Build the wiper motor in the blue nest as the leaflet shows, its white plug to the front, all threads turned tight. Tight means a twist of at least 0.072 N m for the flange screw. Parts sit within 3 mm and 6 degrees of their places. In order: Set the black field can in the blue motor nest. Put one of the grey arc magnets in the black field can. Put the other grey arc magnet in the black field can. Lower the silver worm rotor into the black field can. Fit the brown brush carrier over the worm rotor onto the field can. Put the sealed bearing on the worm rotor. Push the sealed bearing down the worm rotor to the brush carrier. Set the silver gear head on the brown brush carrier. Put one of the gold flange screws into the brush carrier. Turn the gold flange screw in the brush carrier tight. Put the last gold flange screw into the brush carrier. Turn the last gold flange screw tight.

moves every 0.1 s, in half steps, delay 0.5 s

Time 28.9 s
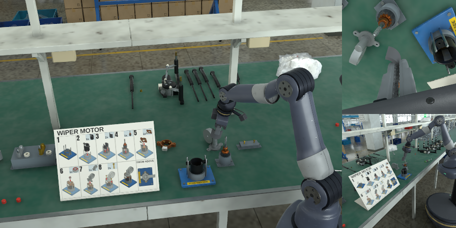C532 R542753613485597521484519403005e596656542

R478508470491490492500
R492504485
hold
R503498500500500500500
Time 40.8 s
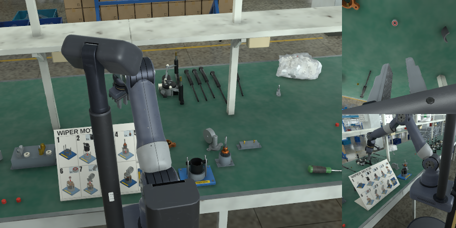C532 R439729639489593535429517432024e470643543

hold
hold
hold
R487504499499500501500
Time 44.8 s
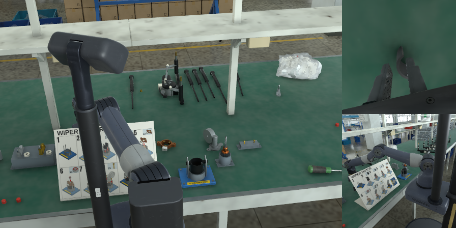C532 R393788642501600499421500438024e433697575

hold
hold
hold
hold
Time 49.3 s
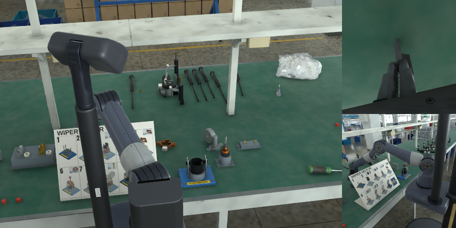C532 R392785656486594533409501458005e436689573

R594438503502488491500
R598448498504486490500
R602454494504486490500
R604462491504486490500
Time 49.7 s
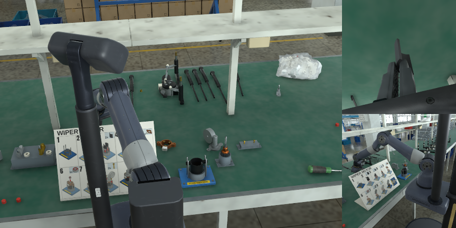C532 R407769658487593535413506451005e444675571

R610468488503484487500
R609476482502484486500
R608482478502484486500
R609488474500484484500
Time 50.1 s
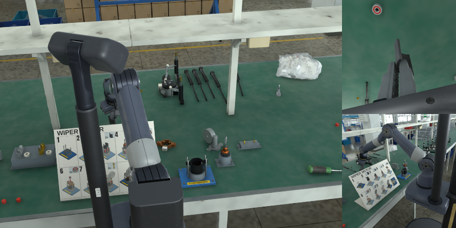C532 R427757658489593536419513443005e455664567

R607492469499484486500
R606494465499484486500
R604496461499484486500
R604496456498482485500
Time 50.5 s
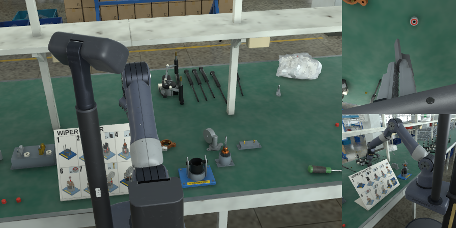C532 R450751656494593537428521434005e466656563

R602496451498482485500
R597498447496482486500
R596498443495482488500
R595500438492482491500
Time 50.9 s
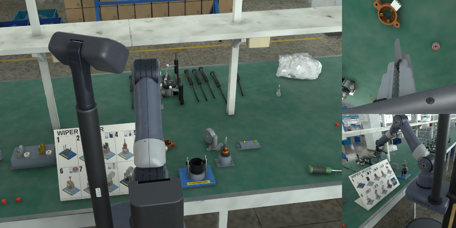C532 R473750649499593536439528426005e475650558

R591504434490480494500
R582508428486478498500
R578514425483476504500
R565516430482478514500
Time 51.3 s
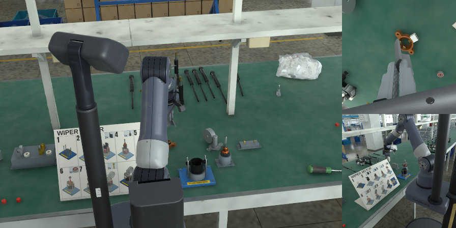C532 R494749639503594534453532418005e484646552

R554520433483480519500
R542522441484482524500
R535522445485482526500
R530518451487484526500
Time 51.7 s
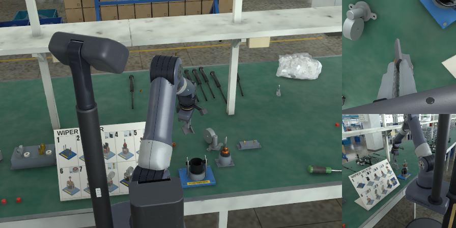C532 R513751625501596527468526409005e492643546

R523516456492486525500
R515514465494490519500
R511508478497494513500
R505502488
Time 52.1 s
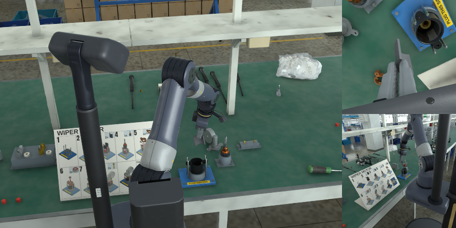C532 R525755611483598514479510403005e502645545

hold
hold
R499500499
R496500499
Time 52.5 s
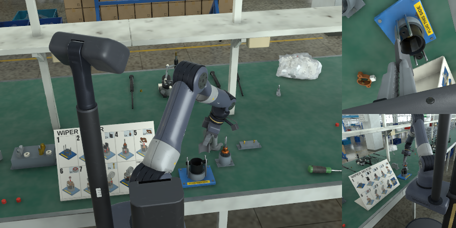C532 R529759603466594505487501401005e512649547

R484500500500498500500
R472504502500496500500
R459516501501496501500
R456528501503496500500
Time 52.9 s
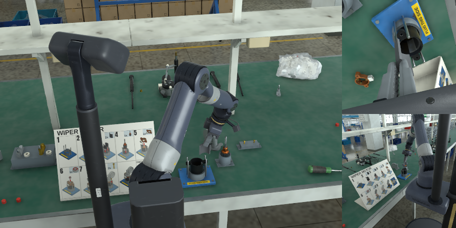C532 R530759602465593505488501401005e513650547

R470532500
R490530499
R501518499
R501504499
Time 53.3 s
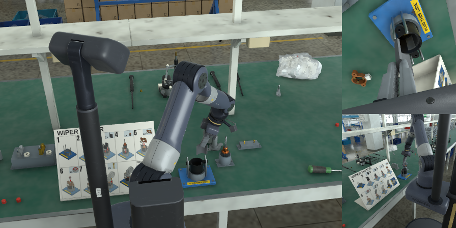C532 R525760603464593504490501401005e512650547

hold
hold
hold
hold
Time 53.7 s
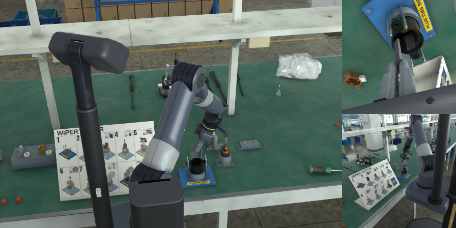C532 R520767603464593505491501400005e510651550

R499500499
hold
hold
R499498499
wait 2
R500500500
R501502499501500501500
R501506499
R500508500
R500510503
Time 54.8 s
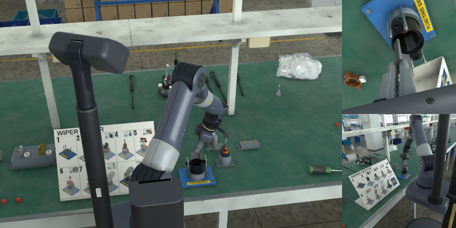C532 R520767603464593505491502400005e511652550

R499508501
R499508501
R500510500
R499510499
R499510499
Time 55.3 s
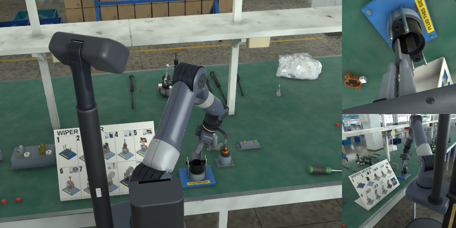C532 R520768603464593505491502400005e511652551

R499510499
R500510500
R499508499
R499508499
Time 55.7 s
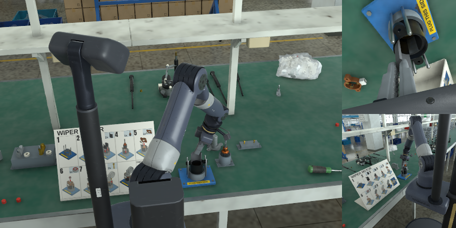C532 R520771604464593505491502400005e512654552

R499510499
R500510500
R500510500
R499510499
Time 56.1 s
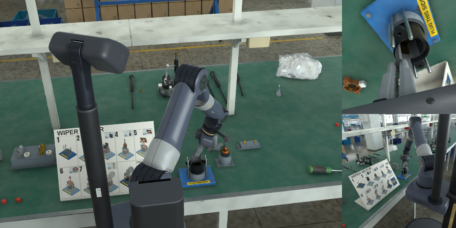C532 R520773604464593505491502400005e512655553

R499506499
hold
hold
R499500499500500500510
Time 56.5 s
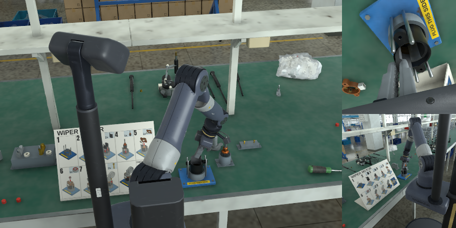C532 R520775603464593505491502400005e513656554

R499500499500500500508
hold
R501498499
R501496499
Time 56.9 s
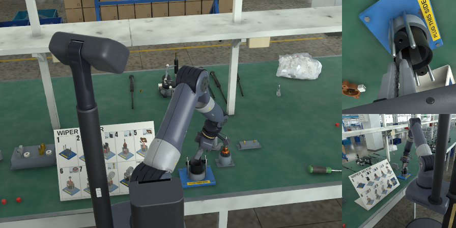C532 R520777603464593505491502400005e514657555

R500486497
R499478499
R499484499
hold
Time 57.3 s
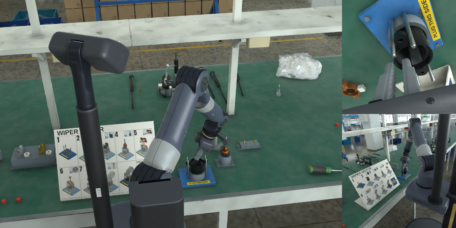C532 R520777603464593505491502400013e513657555

hold
R506488502500510497500
R515478508500522494500
R525476511499538489500
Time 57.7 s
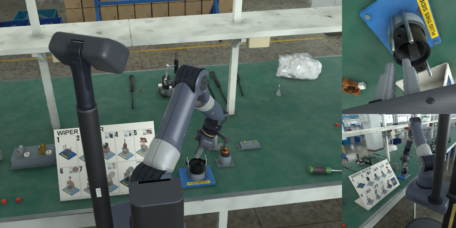C532 R520774603464593505491502400013e513656554

R535478515498552485517
R541478517499562483500
R542478519502568483500
R545478519503570487500
R545478519505570491500
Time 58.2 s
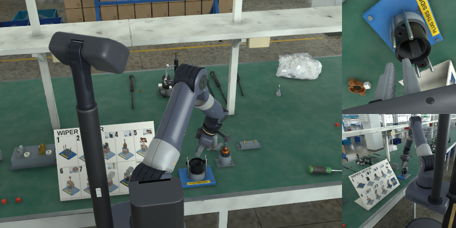C532 R522772604467594508483502401013e512654552

R546480517508570497500
R548478516509572502500
R549478514507572507500
R546478514509570511500
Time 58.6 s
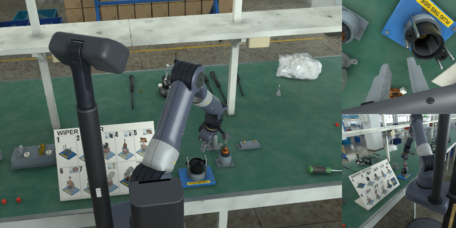C532 R530767608484597518443506418030e509649548

R543478512511566512500
R539480510509560514500
R530486508508546509500
R520492504505530507500
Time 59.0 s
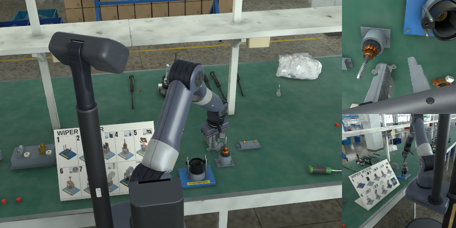C532 R540763612499596527410511459030e509648546

R510494501503514503500
hold
R499498499
hold
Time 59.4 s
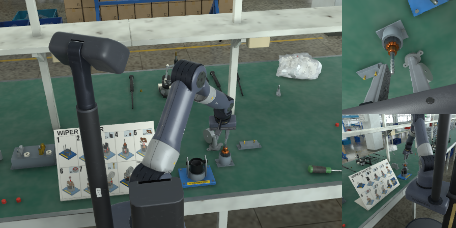C532 R550758615505595532400503507030e511648545

hold
hold
R502502507
R504508517
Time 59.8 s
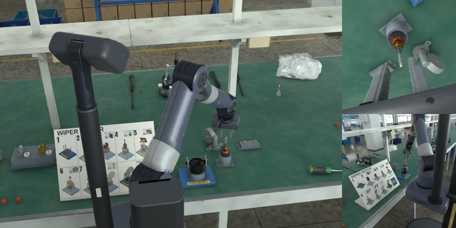C532 R553757616507594533402500521030e511648544

R506520527499498501500
R507530528
R506538524
R503542518
R502538513
R502530507
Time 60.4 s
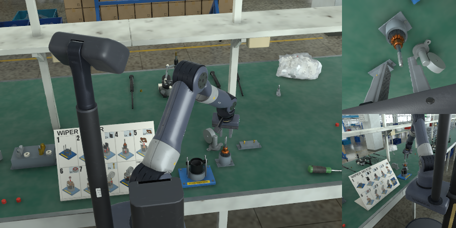C532 R553758618507594534402500521030e512649546

R500514503
hold
R500498500
R500498500500500500470
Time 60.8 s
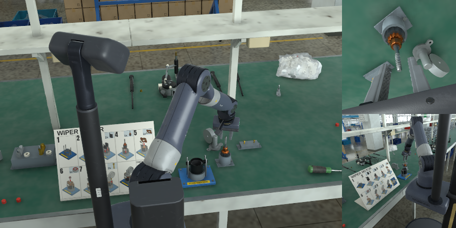C532 R554766624506594533402500520030e515655552

hold
hold
R500500497
hold
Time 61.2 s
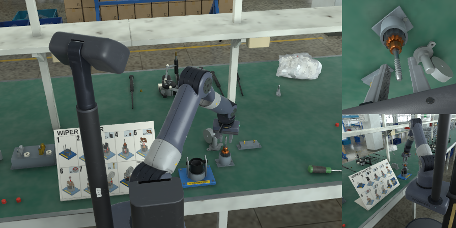C532 R555770625506594533402500520030e516658554

hold
hold
hold
R499484499
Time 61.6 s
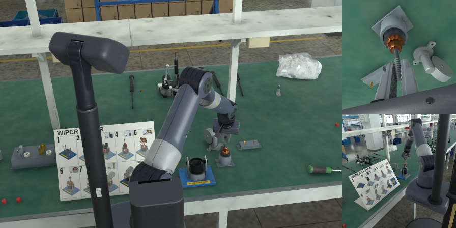C532 R555770625506594533402500520008e516658554

R499464499
R499434499
R497412497
R481404494501502499500
R463414491501504499500
R437434484499506499500
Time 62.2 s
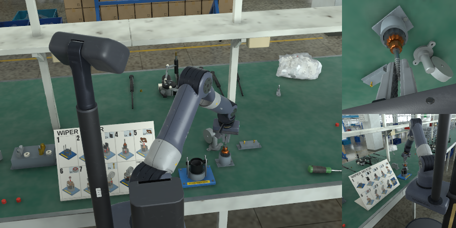C532 R555769625506594533402500520007e516658554

R419454476499508499500
R409472470499508499500
R406480465500510500500
R407486460500510500500
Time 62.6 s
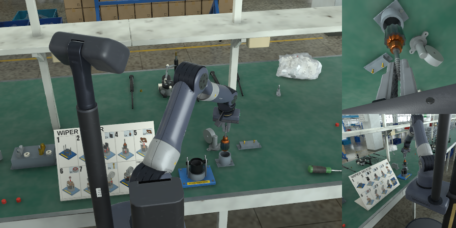C532 R553753624507594533402500521007e511650548

R410488457500510500500
R412490454501510501500
R415490451501508501500
R423492451500508503500
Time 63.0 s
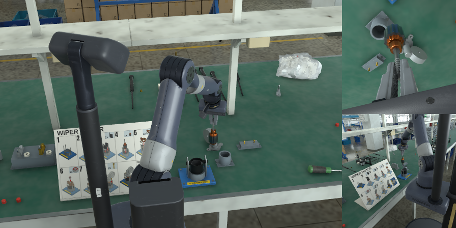C532 R537743620510594531404501526007e499640539

R432494450500508503500
R452496463501506501500
R470496476501504501500
R487498488
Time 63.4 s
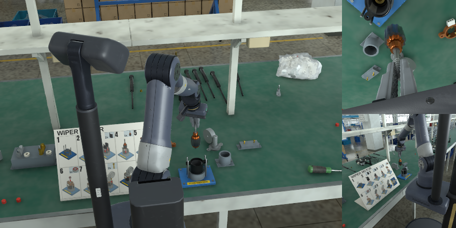C532 R518741610513594531406502534007e489634529

hold
hold
hold
hold
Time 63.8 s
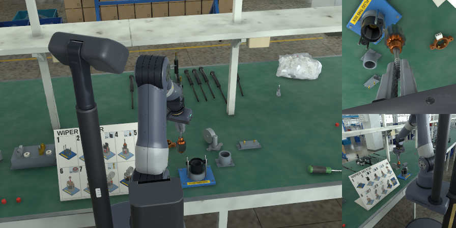C532 R503740601514594531408500539007e482630519

R521498500
R544500499
R565504499
R575510497497500500500
R569528494
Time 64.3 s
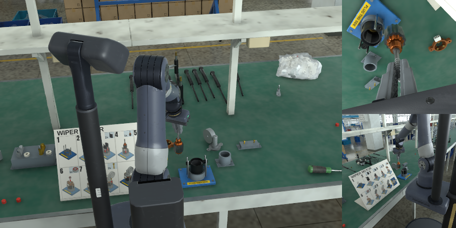C532 R502740599513594531408500540007e482630518

R555546495
R531548495
R508542497
R500528497
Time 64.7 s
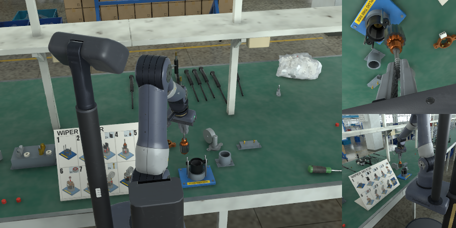C532 R510740599513594531408500540007e484631519

R499518499
hold
R499500499
hold
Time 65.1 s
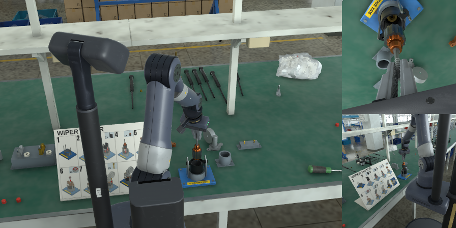C532 R522749599513595530408500540007e490633527

hold
R501500499
R501506499501500499500
R500510500
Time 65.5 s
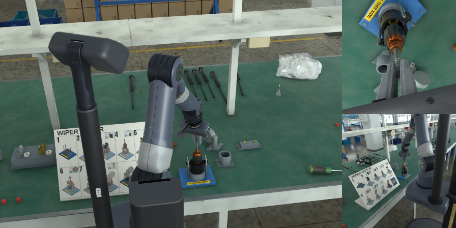C532 R521754599513595530408500540007e492635530

R499510499
R500508497
R500508497
R500508500
R500510500
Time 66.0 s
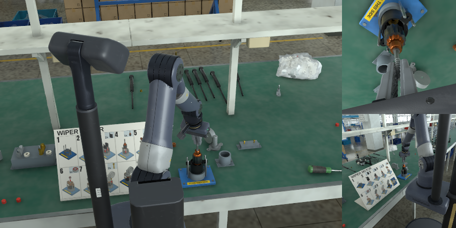C532 R522755599514594530408500540007e492635531

R500510500
R500508497
R500508497
R501510499
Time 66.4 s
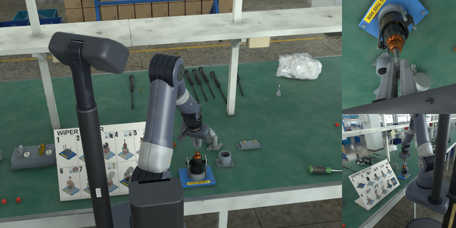C532 R521757599514594530408500540007e493636532

R500510500
R499508499
R500508497
R500510497
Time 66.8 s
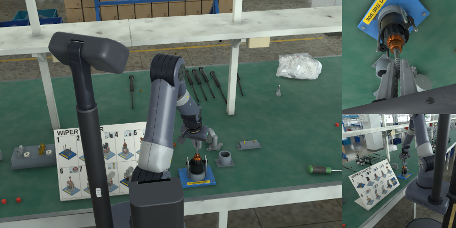C532 R521759599514594530408500540007e494637534

R500510500
R500508500
R500508497
R500510497
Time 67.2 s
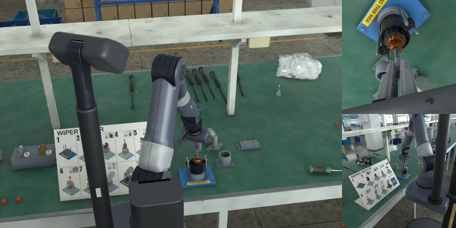C532 R521762599514594530408500540007e494638536

R500510500
R501510499
R501508499
R501512499
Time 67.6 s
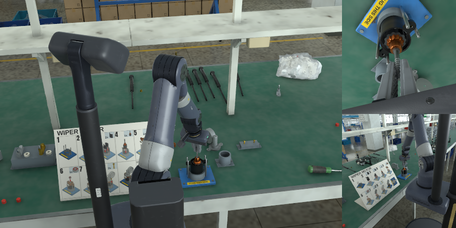C532 R521764599514594530408500540007e495639538

R501498499
hold
hold
hold
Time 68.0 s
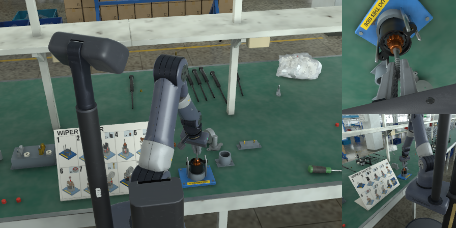C532 R521766599513594531408500540007e496640540

hold
hold
R501500499499500499511
hold
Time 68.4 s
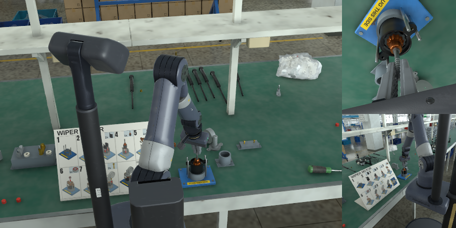C532 R521766599513594530408500540007e496640540

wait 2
R499494499
R499484499
R500470500
R501458499
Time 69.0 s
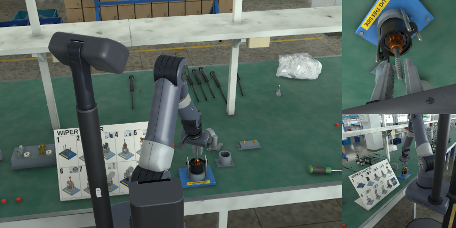C532 R522766599514594530408501540018e496640540

R494450516501498501500
R481450545501494501500
R469462571501492501520
R460482582499490501500
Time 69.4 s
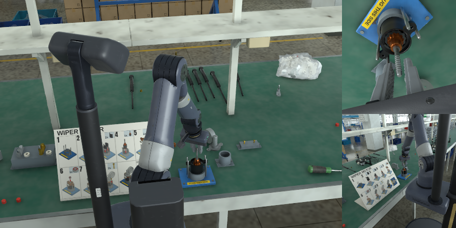C532 R521764599514594530408501540018e495639539

R453498584497488503500
R447506584496488504500
R444510581490490505500
R439516577485490505500
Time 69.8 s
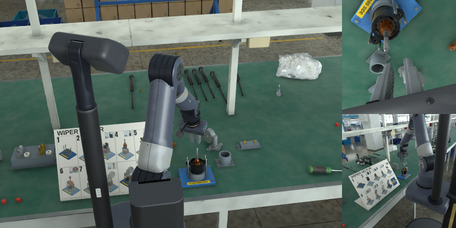C532 R519754605512594531407500537018e492636534

R436520572481490507500
R437524562478490507500
R438532558476490506500
R438546552476490503500
